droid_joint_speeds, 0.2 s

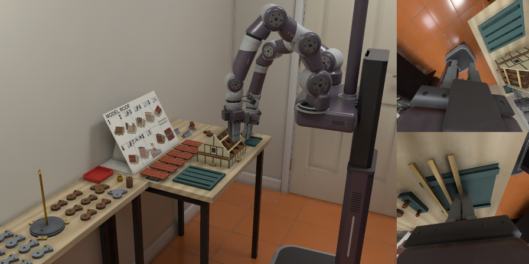R joints 16 63 37 67 48 24 -147, 446 -227 21, 3 31 -95, -100 8 -1, 7. L joints 30 19 23 116 0 24 13, 331 346 259, -3 -2 -100, 68 -73 -1, 28. Torso joints 852. Base. Camera -182 1937 948, 36 -86 -37, -92 -39 0

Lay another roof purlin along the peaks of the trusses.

[-0.01, -0.10, -0.02, 0.08, -0.05, 0.02, 0.06, 1.00, 0.00, 0.00, 0.00, 0.00, 0.00, 0.00, 0.00, 0.70, 0.000, 0.000, 0.000, 0.00]
